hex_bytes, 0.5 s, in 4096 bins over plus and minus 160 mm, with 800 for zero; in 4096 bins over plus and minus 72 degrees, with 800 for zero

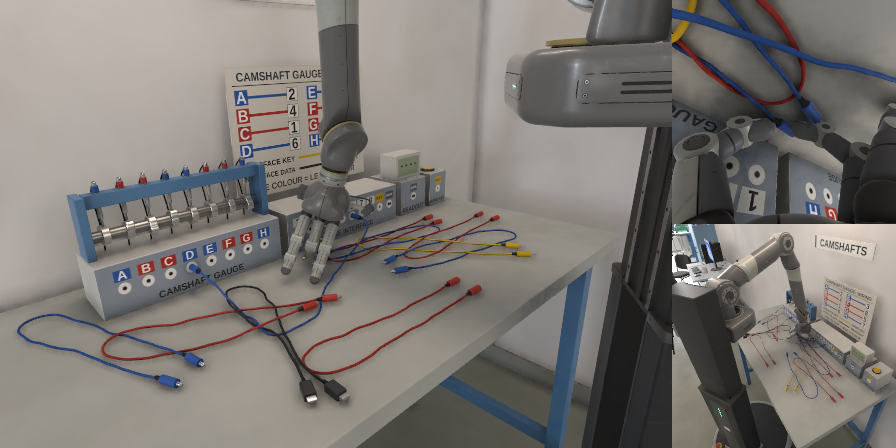R -64 396 940, -26 96 5, -20 0 -98, 19, tips 0 -23 158, 30 122 159, 0 19 160, -30 125 157. Base. Camera 1255, -1 33 95, 100 4 0

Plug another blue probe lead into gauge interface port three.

800800800800800800FFF8008358048008008008007B8801800800800800800800
